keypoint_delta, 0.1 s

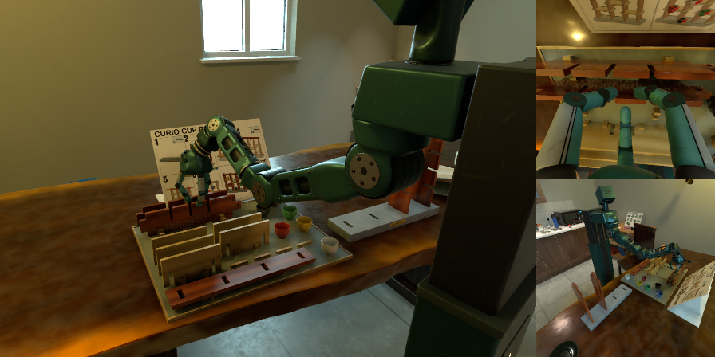R -218 508 1016, -6 100 -4, 100 6 -2, 30, tips 0 -23 152, 20 11 152, -20 12 152. Base. Camera 605, 1 39 92, 100 -2 0

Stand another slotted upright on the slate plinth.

R500515500495499501504500501t500500500i501501500m500500500 B500500500
